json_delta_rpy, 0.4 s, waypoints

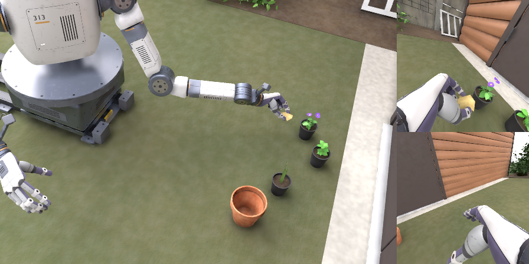R 625 -138 324, 25 69 -68, 97 -17 18, 96, tips 15 -12 123, 21 106 124, 4 106 125, -13 107 122, -28 104 102. L 413 801 99, 65 48 -59, 60 -80 0, 15, tips 15 -24 124, 15 -65 125, 7 -44 69, -10 -41 61, -22 -41 55. Base. Camera 1319 -40 1264, -60 29 -75, 37 93 7

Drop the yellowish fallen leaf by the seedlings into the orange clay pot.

{"right": {"position": {"x": 0.1, "y": -0.1, "z": 0.2}}, "left": {"position": {"x": -9.5, "y": -7.9, "z": 14.3}, "rotation": {"roll": 1.1, "pitch": -1.1, "yaw": 0.0}, "grip": 0.00, "thumb": {"thumb_x": 0.0, "thumb_y": -3.8, "thumb_z": -0.6}, "index": {"index_x": 0.6, "index_y": 4.5, "index_z": -1.0}, "middle": {"middle_x": 0.0, "middle_y": 0.0, "middle_z": -0.1}, "ring": {"ring_x": -0.1, "ring_y": -0.2, "ring_z": -0.1}, "little": {"little_x": 0.3, "little_y": 0.0, "little_z": -0.1}}}
